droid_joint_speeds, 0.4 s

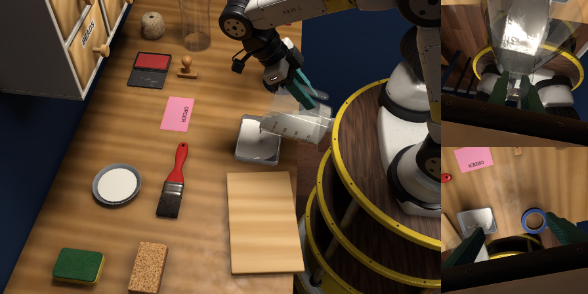R joints -10 12 0 90 -9 80 11, 543 -135 285, 0 0 -100, 0 -100 0, 110. L joints -28 23 -13 102 4 97 10, 386 53 195, -65 7 -76, -11 -99 0, 22. Camera 500 739 894, 8 -60 -80, -99 -14 0

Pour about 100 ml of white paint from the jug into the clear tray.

[0.00, 0.00, 0.00, 0.00, 0.00, 0.00, 0.00, 0.00, -0.14, -0.44, 0.01, 0.53, -0.12, -0.63, 0.16, 1.00]
